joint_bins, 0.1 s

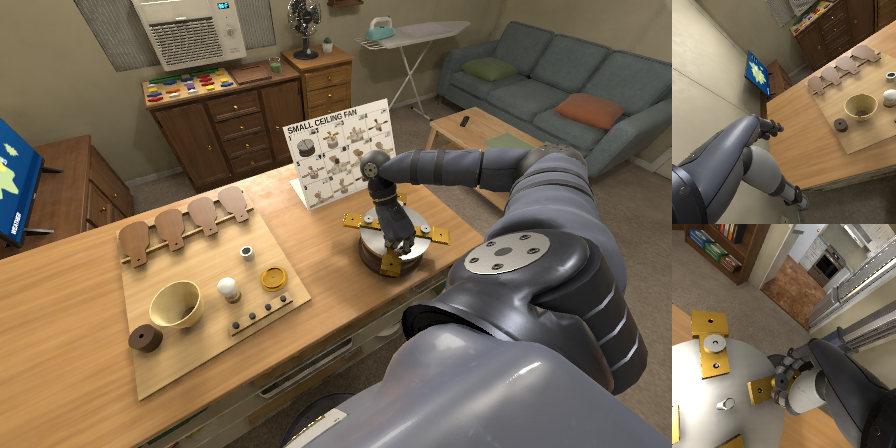R joints 39 75 -59 102 -86 105 34, 313 -427 148, 1 0 -100, -99 13 -1, 19, tips 15 29 124, 24 63 125, 6 63 125, -10 43 56, -22 42 51. L joints 65 94 -36 138 86 -82 46, 380 331 432, 0 0 -100, -100 0 0, 96, tips 15 12 123, 21 -106 124, 4 -106 125, -13 -107 122, -28 -104 102. Torso joints 866. Base. Head -40 50. Camera 109 -49 714, 49 -41 -77, -64 -77 0

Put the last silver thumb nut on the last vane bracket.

128 128 128 128 128 128 128 12 128 128 128 128 128 128 128 128 128 128 128 128 128 128 128 128 128 128 128 128 128 128 255 128 128 128 128 128 128 128 128 128 128 128 128 128 128 128 128 128 128 128 128 128
